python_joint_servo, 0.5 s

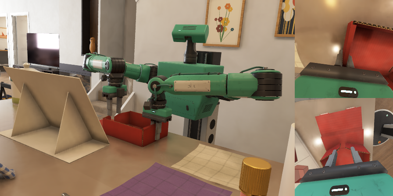R joints 101 24 -91 99 -80 92 -22, 553 -37 995, 1 0 -100, -99 -14 -1, 46. L joints 105 46 -103 114 98 -84 75, 523 193 941, 1 0 -100, 14 -99 0, 9. Torso joints 554. Base. Camera 1220 814 1286, -70 -68 -20, -70 71 6
right.servo_j([1.769, 0.413, -1.583, 1.731, -1.388, 1.602, -0.392])
right.gripper.move(0.046)
left.servo_j([1.841, 0.799, -1.801, 1.994, 1.719, -1.460, 1.303])
left.gripper.move(0.009)
torso.move(0.554)
base.move(0.000, 0.000, 0.000)

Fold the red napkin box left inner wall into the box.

right.servo_j([1.766, 0.412, -1.585, 1.732, -1.390, 1.600, -0.391])
left.servo_j([1.839, 0.795, -1.801, 1.994, 1.718, -1.458, 1.306])
left.gripper.move(0.024)
